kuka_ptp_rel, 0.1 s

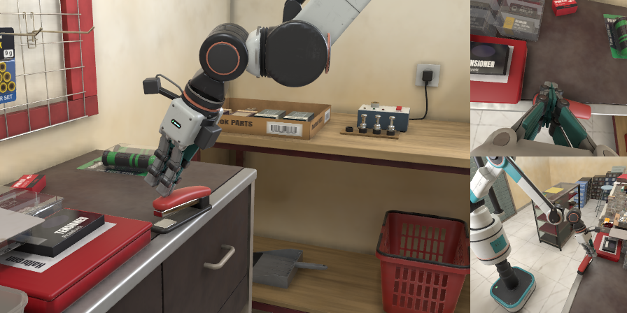R joints -13 55 140 -12 62 -156, 827 139 992, 49 -7 -87, -15 -99 0, 0. Torso joints 265. Camera 423 865 1261, 34 -90 -27, -94 -35 1

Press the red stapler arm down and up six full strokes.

PTP_REL {A1 0.00, A2 -0.07, A3 -0.03, A4 0.01, A5 0.00, A6 -0.02}
